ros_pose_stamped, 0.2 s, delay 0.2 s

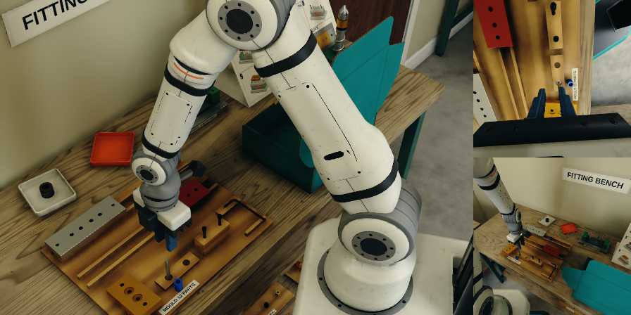R 443 -38 962, 1 0 -100, -87 50 -1, 22. Base. Camera 137 646 1913, 17 -69 -70, -97 -23 0
pose: {position: {x: 0.4426, y: -0.0382, z: 0.9620}, orientation: {x: -0.502, y: 0.865, z: -0.003, w: 0.002}}
gripper: {position: 0.0224}
base: {forward: 0.0000, left: 0.0000, turn_left: 0.000}

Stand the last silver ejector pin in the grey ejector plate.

pose: {position: {x: 0.4379, y: -0.0147, z: 0.9600}, orientation: {x: -0.502, y: 0.865, z: 0.000, w: 0.004}}
